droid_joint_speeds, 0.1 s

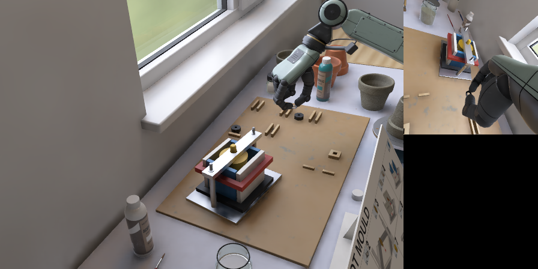R joints 8 1 109 28 -87 -49, 528 45 911, -1 -1 -100, 70 71 -2, 1, tips 22 41 129, 25 69 131, 8 54 79, -13 51 70. Torso joints 753. Camera 320 1020 1478, 38 -75 -55, -91 -41 -7

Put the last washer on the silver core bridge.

[-0.50, 0.29, -0.29, -0.22, 0.21, 0.42, 1.00, 0.000, 0.000, 0.000, 0.000, 0.000, 0.000, 0.000, 0.000, 0.000, 0.000, 0.000, 0.000, 0.000]
